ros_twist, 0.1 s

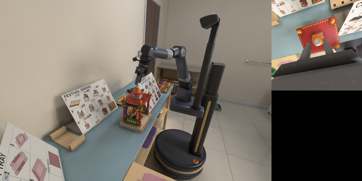R 365 494 337, 26 1 -97, 0 -100 -1, 40. Base. Camera 33 1280 632, 37 -84 -39, -91 -42 3

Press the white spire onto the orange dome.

twist: {linear: {x: -0.031, y: -0.050, z: 0.157}, angular: {x: 0.00, y: 0.00, z: 0.00}}
gripper: {position: 0.080}
cmd_vel: {linear: {x: 0.000, y: 0.000}, angular: {z: 0.00}}
